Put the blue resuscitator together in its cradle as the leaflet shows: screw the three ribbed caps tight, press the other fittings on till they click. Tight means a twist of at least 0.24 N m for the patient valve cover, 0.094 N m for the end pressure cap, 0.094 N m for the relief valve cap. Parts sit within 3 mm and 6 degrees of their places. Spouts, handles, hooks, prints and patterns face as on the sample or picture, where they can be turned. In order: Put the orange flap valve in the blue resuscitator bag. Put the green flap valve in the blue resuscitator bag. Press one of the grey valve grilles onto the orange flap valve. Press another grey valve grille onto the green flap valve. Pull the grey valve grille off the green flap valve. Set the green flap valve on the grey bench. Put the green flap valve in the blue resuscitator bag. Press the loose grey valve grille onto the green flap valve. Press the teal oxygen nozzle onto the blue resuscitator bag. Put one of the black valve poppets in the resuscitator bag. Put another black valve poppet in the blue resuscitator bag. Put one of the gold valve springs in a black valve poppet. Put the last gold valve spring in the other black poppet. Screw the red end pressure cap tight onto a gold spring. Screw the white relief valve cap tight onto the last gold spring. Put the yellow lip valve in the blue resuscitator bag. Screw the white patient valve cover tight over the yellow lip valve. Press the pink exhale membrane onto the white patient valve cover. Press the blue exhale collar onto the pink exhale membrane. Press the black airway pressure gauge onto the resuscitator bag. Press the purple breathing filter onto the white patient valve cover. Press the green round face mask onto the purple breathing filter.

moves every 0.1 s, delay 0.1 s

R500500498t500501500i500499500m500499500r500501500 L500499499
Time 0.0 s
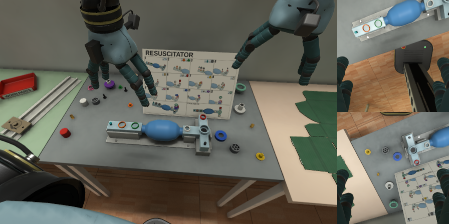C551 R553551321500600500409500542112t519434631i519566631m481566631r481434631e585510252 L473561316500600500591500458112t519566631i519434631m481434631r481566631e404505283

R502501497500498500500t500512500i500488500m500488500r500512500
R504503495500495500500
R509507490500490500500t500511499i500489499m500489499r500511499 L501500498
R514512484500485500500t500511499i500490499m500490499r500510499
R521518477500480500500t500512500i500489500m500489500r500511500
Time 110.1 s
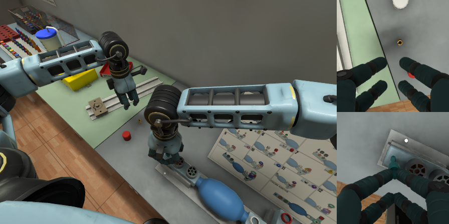C551 R497615299500600500597500474001t519494631i519511631m481507630r481496630e566540273 L461613352500600499556499417015t519516631i519485631m481484631r481516631e401558305

Rt500506498i502490496
Ri502490496
Ri502490496
R501500498i502490496
Ri502490496
Ri502490496
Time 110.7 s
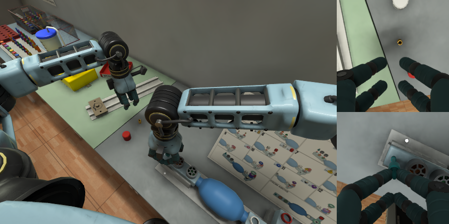C551 R497615299499600500597501474002t519493631i519511631m481507630r481495631e567540273 L461613352500600499556499417015t519516631i519485631m481484631r481516631e401558305

Ri502490496
Ri502490496
Ri502490496
Ri502490496
R501502500i502490496
R501506503i502490496
R501510505i502490496
R501512504i502490496
R501512501i502490496
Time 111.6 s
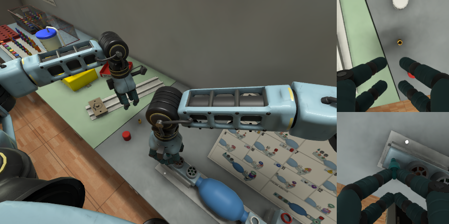C551 R497617300499600500597501474002t519493631i519511631m481507630r481495631e566541273 L461613352500600499556499417015t519516631i519485631m481484631r481516631e401558305

R500512499i503490496
R500510498i503490496
Rt500507497i503489496r500508496
Rt500509496i503488495m500490495r500510495
Rt500510495i503486494m500488494r500512494
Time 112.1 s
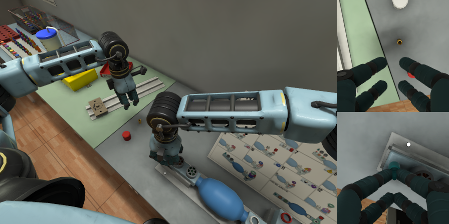C551 R497621301499600500597501474002t518493631i519511631m481507630r481495631e566543274 L461613352500600499556499417015t519516631i519485631m481484631r481516631e401558305

Rt500511495i503484493m500486493r500514493
Rt500511494i503482491m500484492r500516491
R501504499t500519489i502469482m500473483r500527482
R501506499t500528480i502458467m500461468r500538466
R501507499t500530478i502457464m500460464r500540463
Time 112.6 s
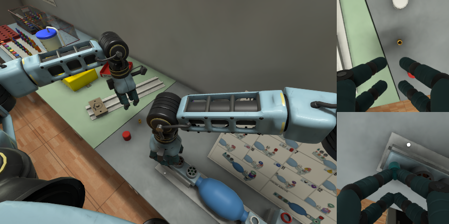C551 R497621301499600501597501474001t518494630i519511631m481506630r481496630e566543274 L461613352500600499556499417015t519516631i519485631m481484631r481516631e401558305

R501509499i502457464
R501511499
R501512499
R502514499
R501513499
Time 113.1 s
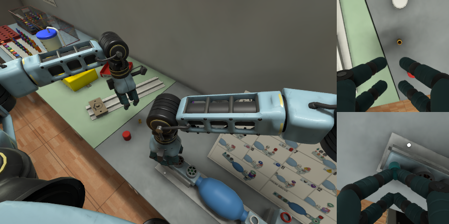C551 R497622301500600501597501474000t519494630i519511631m481506630r481497630e565544275 L461613352500600499556499417015t519516631i519485631m481484631r481516631e401559306

R501512499
R501512499
hold
hold
R501508499
R501505499i500457465m500461465
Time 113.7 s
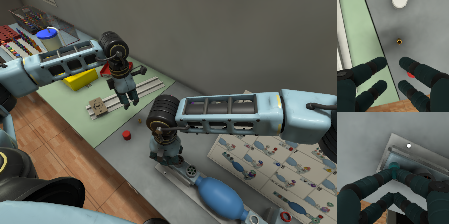C551 R497623302500600502597500474000t519494630i519510630m481506630r481497630e565544275 L461613352500600499556499417015t519516631i519485631m481484631r481516631e401559306

R501503499t500522486i500465477m500469477r500530476
R501502499498499501500t500505496i500486493m500490493r500508493
R501501499t500492501i500503501m500508501r500490501
R501499499499500501500t500490501i500506501m500510501r500489501
Rt500490502i500507502m500509502
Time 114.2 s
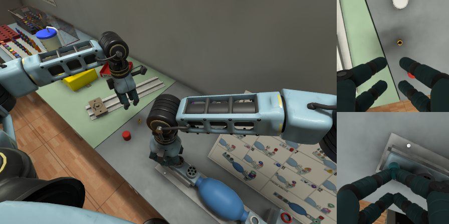C551 R497622301500600501597500475003t519492630i519510630m481507629r481494629e565544274 L461613352500600499556499417015t519516631i519485631m481484631r481516631e401558305

Rt500495501i500507502
Rt500499500i500505501
Rt500501500i500501500
Ri500499500r500499500
R500498498 L501500499
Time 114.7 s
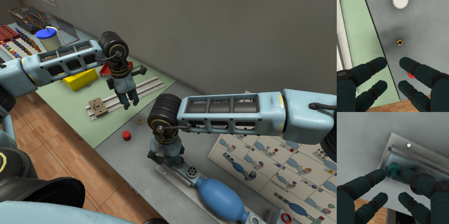C551 R497622301499600500597501474018t519484631i519517631m481515631r481485631e566544274 L461613352500600499556499417015t519516631i519485631m481484631r481516631e401558305

R500492498 L507501499500498500500
R501484499 L517503500500496500500
R506474500 L533507502501492500500
R513468500 L548511504501489500500
R529469499 L559514505501486500500e545514528
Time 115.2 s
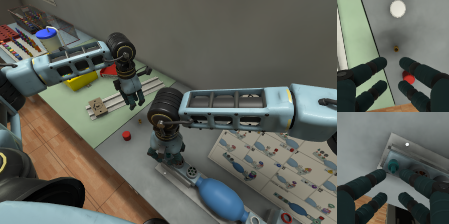C551 R498616301499600500597501474017t519484631i519516632m481516631r481484631e567542273 L468614352500600499561499421015t519516631i519485631m481484631r481516631e404560307

R546474496t500497500i500503500m500504500r500497500 L564516506500485500500e552513528
R560480491 L566518506500485500500
R566484486m500503500 L565520506501485500500
R567487482e555488467 L560523505501485500500
R567489479 L553525504502486499500
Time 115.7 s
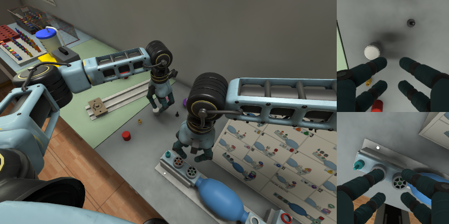C551 R518606298498600501597502474022t519481631i519519632m481519631r481482631e584535266 L494622355499600499576500435015t519516631i519485631m481484631r481516631e425566318

R566490478 L537524502501489499500
R566491476 L522520501501492499500
R566492475 L509512500501495499500
R566493474
R566494473 L501501499
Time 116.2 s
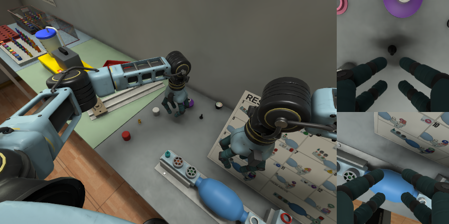C551 R546602289498600501597502474022t519481631i519519632m481519631r481481631e606533247 L506630357500600499585500447015t519516631i519485631m481484631r481516631e439570321

R566495472e531508438
R565496472e526510436
R564498471e520513435
R561500472
R556502474
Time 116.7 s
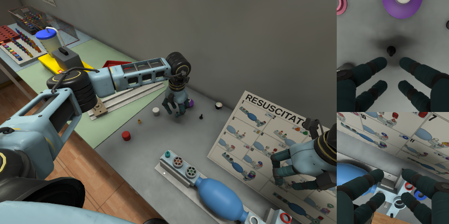C551 R574601278498600501597502474022t519481631i519519632m481519631r481481631e620537220 L506631357500600500585499447015t519516631i519485631m481484631r481516631e439570321

R543505479499500498500
R528508486
R514507492
hold
hold
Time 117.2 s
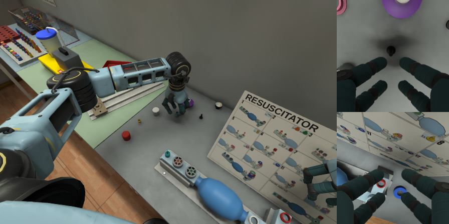C551 R588603271499600500597501474022t519481631i519519632m481519631r481481631e622543203 L506631357500600500585499447015t519516631i519485631m481484631r481516631e439570321

L499499499
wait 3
R499499500 L498500500
R498499500
hold
hold
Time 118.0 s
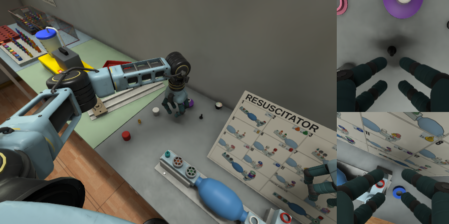C551 R588603271500600500597500474022t519481631i519519632m481519631r481481631e622543203 L506631357500600500585499447015t519516631i519485631m481484631r481516631e438570321

L499499499
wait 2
L499504500
L498509500
L498516500
L498520500
L499519499
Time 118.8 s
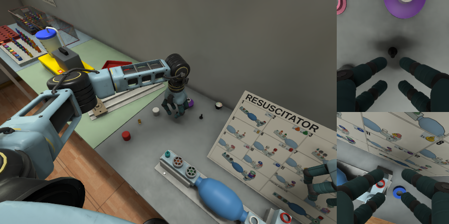C551 R588603271500600500597500474022t519481631i519519632m481519631r481481631e622543203 L506633357501600500585499447015t519516631i519485631m481484631r481516631e438571321

L499514500t500495500i500504500m500505500r500495500
L499507499
L499503499500499500500t500495500i500505500m500505500r500495500
Lt500495500i500505500m500505500r500495500
L499500499500500500500t500495500i500505500m500505500r500495500
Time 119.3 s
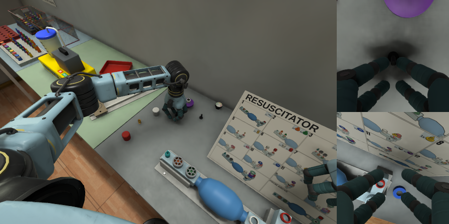C551 R588603271500600500597500474022t519481631i519519632m481519631r481481631e622543203 L505639357500600500585499447007t519511631i519488631m481489631r481511631e439573320

Lt500499500i500499500m500505500r500495500
Lt500498499i500502499m500501499r500499499
Lt500494497i500510496m500507496r500493496
Lt500489495i500517493m500514493r500486493
Lt500487494i500521490m500517491r500482491
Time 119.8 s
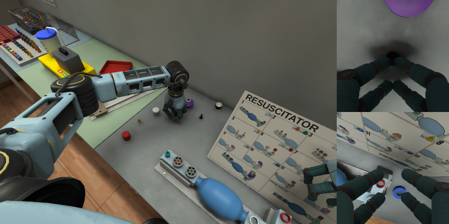C551 R588603271500600500597500474022t519481631i519519632m481519631r481481631e622543203 L505639357500600499585500447002t519508631i519490631m481494630r481506630e439573320

L500498500t500487494i500519490r500483491
L500493500
L500486498
L500476491
L502468481
L504464468
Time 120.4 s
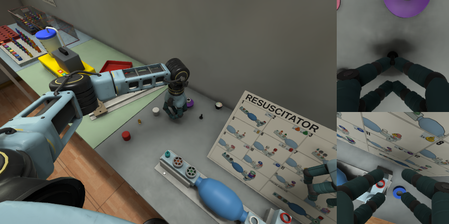C551 R588603271500600500597500474022t519481631i519519632m481519631r481481631e622543203 L506636357500600499585499447000t519508631i519491631m481494630r481505630e438572320

L506464457
L507466450
L507468447
L508472444
L508476444
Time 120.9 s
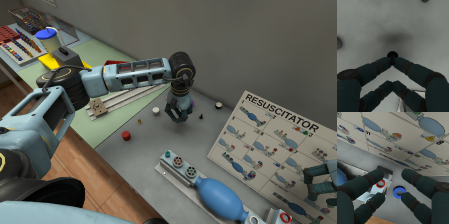C551 R588603271500600500597500474022t519481631i519519632m481519631r481481631e622543203 L508621340501600500585500447000t519508631i519491631m481494630r481505630e434568321

L507483447
L506491455
L504500468
L502506480
L500506490
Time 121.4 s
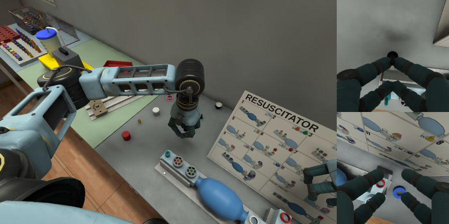C551 R588603271500600500597500474022t519481631i519519632m481519631r481481631e622543203 L511614320500600500585500447000t519508631i519491631m481494630r481505630e435568321

hold
hold
hold
B500500499
L500500500 B499499492
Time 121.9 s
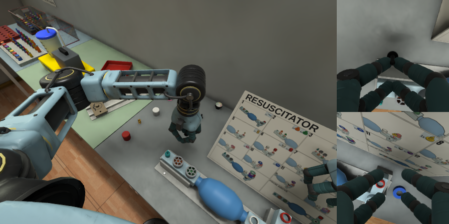C551 R588603271500600500597500474022t519481631i519519632m481519631r481481631e622543203 L512616317500600499585500447000t519508631i519491631m481494630r481505630e436569321

B498498479
B496497464
L500499498 B495496450
B494494438
B493493430
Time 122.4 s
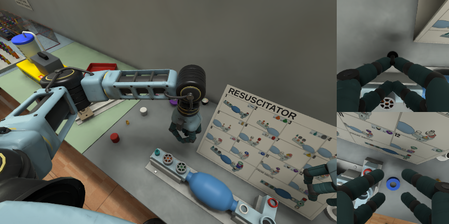C551 R588603271500600500597500474022t519481631i519519632m481519631r481481631e623543206 L512616317500600499585499447000t519508631i519491631m481494630r481505630e433569320

B492493425
B491494423
B492494425
B493494431
B494494439
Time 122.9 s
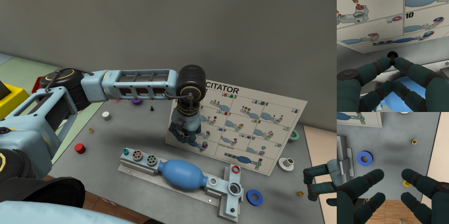C551 R588603271500600500597500474022t519481631i519519632m481519631r481481631e622543207 L512616318500600500585500447000t519508631i519491631m481494630r481505630e433569320

B495495450
B496497464
B498498479
hold
hold
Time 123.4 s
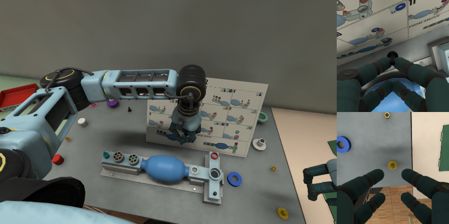C551 R588603272499600500597500474022t519481631i519519632m481519631r481481631e622543204 L512616318500600500585500447000t519508631i519491631m481494630r481505630e435569321

hold
hold
hold
L500498493
L501497485500501500500
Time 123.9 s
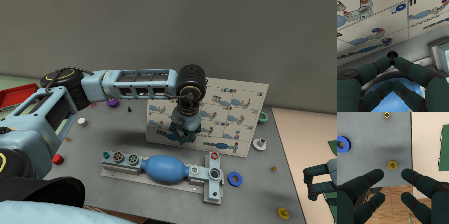C551 R588603271500600500597500474022t519481631i519519632m481519631r481481631e622543203 L512616318500600499585500447000t519508631i519491631m481494630r481505630e436569321

L502494471
L504492457500502500500
L505491446500502500500
L505492441500503500500e524499502
L505497444e525495503
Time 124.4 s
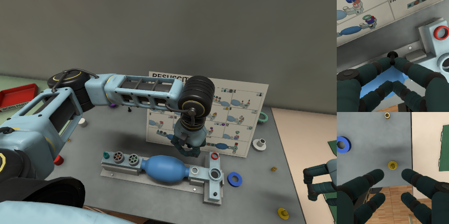C551 R588603271500600500597500474022t519481631i519519632m481519631r481481631e622543203 L513614302500600500584500445000t519508631i519491631m481494630r481505630e439570321

L504502451500502500500e525496502
L502508465500502500500
L501510479
L500508490
L499505496
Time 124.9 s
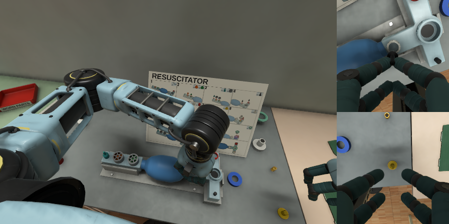C551 R588603272500600500597500474022t519481631i519519632m481519631r481481631e622543203 L515615286500600501582500443000t519508631i519491631m481494630r481505630e448569322

hold
hold
hold
L501502503
L502506505
L503510506
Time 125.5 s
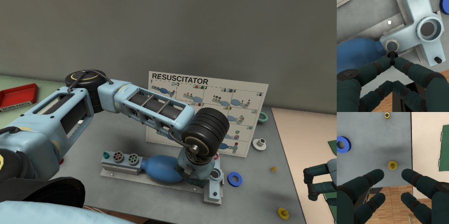C551 R588603272500600500597500474022t519481631i519519632m481519631r481481631e622543203 L515616286500600500582500443000t519508631i519491631m481494630r481505630e448570322

L502513505
L501512503
L499510501
L499508500
L499507499
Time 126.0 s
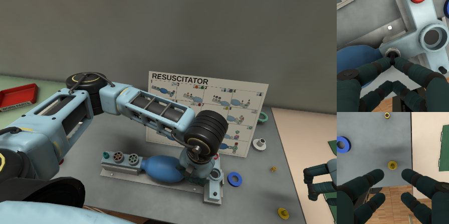C551 R588603272500600500597500474022t519481631i519519632m481519631r481481631e622543203 L516621288500600500582500443000t519508631i519491631m481494630r481505630e448572321

hold
hold
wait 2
Lt500494497i500510495m500508496r500492496
L499499500t500501500i500501500m500501500r500501500
L499499500500499500500t500502500i500498500m500498500r500502500
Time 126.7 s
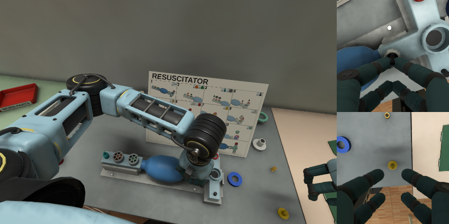C551 R588603272500600500597500474022t519481631i519519632m481519631r481481631e622543203 L516623288500600500582500443001t519508631i519491631m481494630r481506630e448573321

Lt500504500i500496500m500496500r500504500
Lt500505500i500494500m500494500r500506500
Lt500505500m500494501
Lt500503500i500498500r500505501
L499498499t500501500m500497501
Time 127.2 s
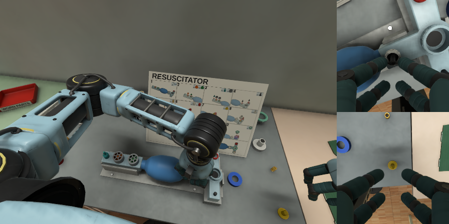C551 R588603272500600500597500474022t519481631i519519632m481519631r481481631e622543203 L516623288500600500582500443014t519515631i519485631m481488631r481512631e448573321

L499492499
L498484500
L492474504m500499500
L483469511t500501500i500499500m500498500r500502500
L468470521
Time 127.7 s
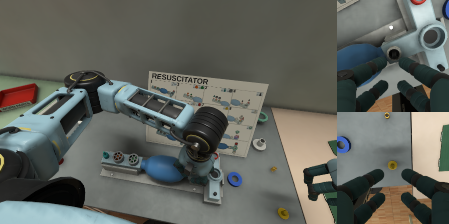C551 R588603272500600500597500474022t519481631i519519632m481519631r481481631e622543203 L515617289500600500582500443014t519515631i519485631m481486631r481514631e447571321

L456475530
L447481537
L444486540
L444491542
L445495544
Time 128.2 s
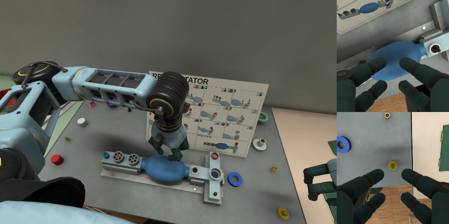C551 R588602271499600500597500474022t519481631i519519632m481519631r481481631e622543203 L497608302501600500582499443016t519516631i519484631m481484631r481516631e425564320

L446498546
L447500547
L448503548
L449506549
L452509550
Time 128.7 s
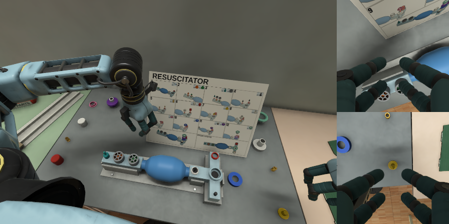C551 R588602272500600500597500474022t519481631i519519632m481519631r481481631e623543203 L475607322501600500582499443016t519516631i519484631m481484631r481516631e401558307

L454512551
L457516553
L460519554
L466525555
L473530555
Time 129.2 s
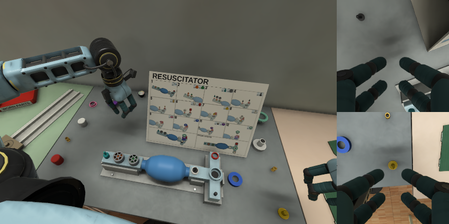C551 R588602272500600500597500474022t519481631i519519632m481519631r481481631e623543203 L456613345501600499582499443016t519516631i519484631m481484631r481516631e394556299

L482536551
L491538544e520512518
L497534531
L501526518
L502516507
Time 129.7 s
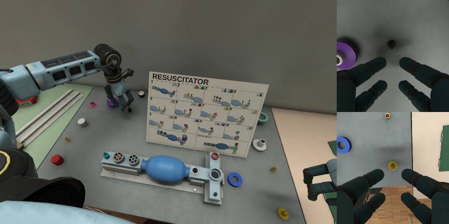C551 R588603271500600500597500474022t519481631i519519632m481519631r481481631e623543203 L450628363500600499582499443016t519516631i519484631m481484631r481516631e401561305

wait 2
L500500499
hold
L500500499
L500504499
L501509498
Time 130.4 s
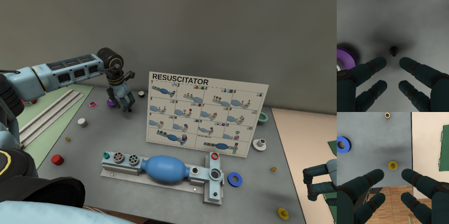C551 R588603271500600500597500474022t519481631i519519632m481519631r481481631e623543203 L450631365500600500582500443016t519516631i519484631m481484631r481516631e402562306

L501515498
L501519499
L500518499
L500515499t500495500i500505500m500506500r500495500
L500508499
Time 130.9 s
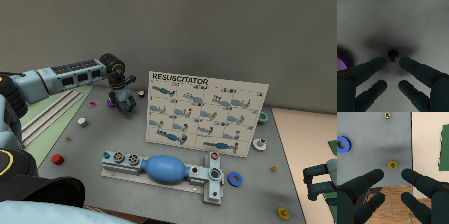C551 R588603271500600500597500474022t519481631i519519632m481519631r481481631e623543203 L451637365500600500582500443016t519516631i519484631m481484631r481516631e403564307

Lt500495500i500505500m500506500r500495500
Lt500495500i500506500m500506500r500495500
Lt500495500i500505500m500506500r500495500
Lt500499500i500501500m500505500r500495500
Lt500498499i500503498m500502499r500498499
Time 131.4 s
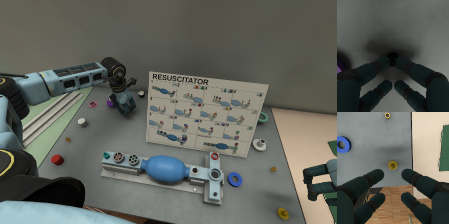C551 R588603271500600500597500474022t519481631i519519632m481519631r481481631e623543203 L451639365500600500582500443004t519509632i519490632m481493631r481509631e404565307

Lt500494497i500511495m500508496r500492496
Lt500489495i500518492m500515492r500485492
Lt500487493i500521489m500518489r500482490
Li500520490m500517490
Lt500487494
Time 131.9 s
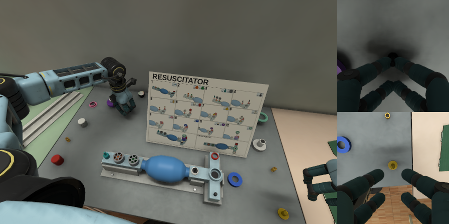C551 R588603271500600500597500474022t519481631i519519632m481519631r481481631e623543203 L451639365500600500582500443001t519508631i519491631m481495630r481506630e404565307

hold
hold
L501499499
hold
hold
hold
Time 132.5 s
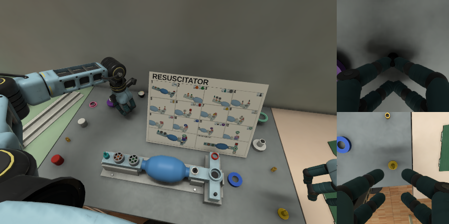C551 R588603271500600500597500474022t519481631i519519632m481519631r481481631e623543203 L451639365500600500582500443001t519508630i519491631m481496630r481506630e404565307

L499493498
L499485497
L498471490500502500500
L497460482500503500500
L499454469500506500500
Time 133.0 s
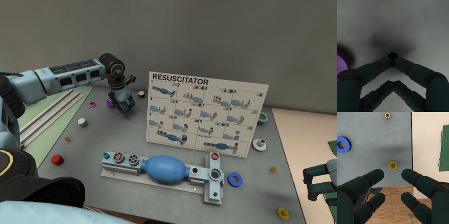C551 R588603271500600500597500474022t519481631i519519632m481519631r481481631e623543203 L451634363500600500582500443001t519508630i519491631m481496630r481506630e402563306

L503455459500507500500
L511460451499509500500
L519465448499509500500
L528472448499509500500
L535476450499509500500
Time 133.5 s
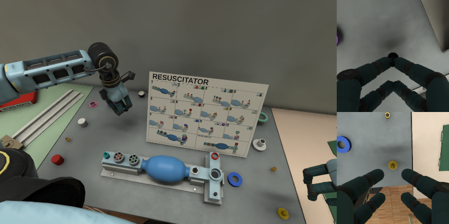C551 R588603272500600500597500474022t519481631i519519632m481519631r481481631e623543203 L455616345500600501575501434001t519508630i519491631m481496630r481506630e394556299

L542482453499509500500
L546486455499509500500
L550490458499509500500
L553492461499509500500e534511531
L556495464499509500500e544510535
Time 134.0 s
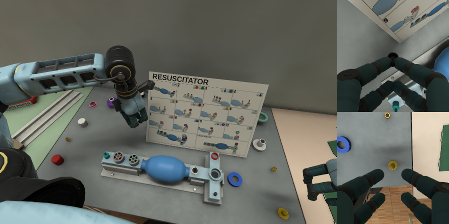C551 R588603272500600500597500474022t519481631i519519632m481519631r481481631e623543203 L473610327500600501566501425001t519508630i519491631m481496630r481506630e398558303

L557497466499509500500
L558500468499509499500
L558501470500509499500
L559503472500510499500
L560505474500510499500
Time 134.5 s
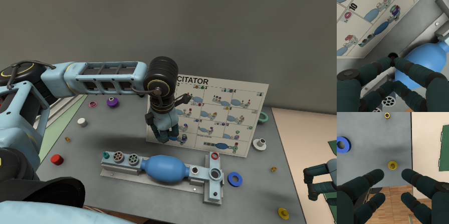C551 R588602272500600500597500474022t519481631i519519632m481519631r481481631e622543203 L497609313499600501555501416001t519508630i519491631m481496630r481506630e419562317

L560508476500509499500
L560509479500509499500
L556512481500509499500
L550513484500508499500
L537513489500507499500
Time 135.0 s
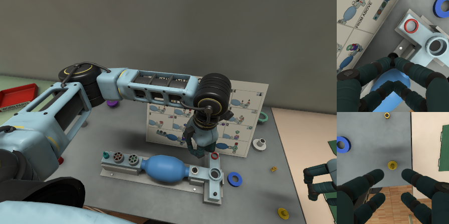C551 R588603271500600500597500474022t519481631i519519632m481519631r481481631e622543203 L522612304499600500543501410001t519508630i519491631m481496630r481506630e447566322

L524511494
L511508497
L503504499500501499500
hold
hold
